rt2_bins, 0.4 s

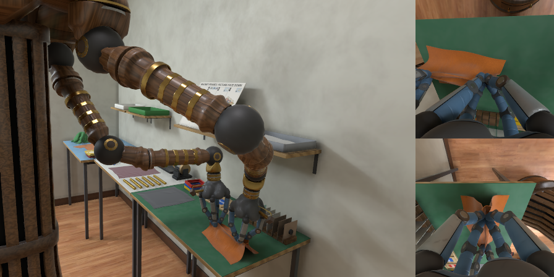R 558 -393 74, 1 15 -99, -63 77 11, 6, tips 0 -12 179, 11 4 178, 1 13 181, -7 -1 182. L 569 -228 70, -1 -14 -99, -64 77 -10, 0, tips 0 7 180, 9 -1 183, -4 -12 181, -18 0 175. Base. Camera -209 -1042 627, 65 74 -17, 76 -65 5

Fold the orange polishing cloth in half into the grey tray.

0 127 128 141 126 125 128 255 128 128 128 128 128 128 128 128 128 128 128 128 129 127 143 129 125 128 254 128 128 128 128 128 128 128 128 128 128 128 128 128 128 128
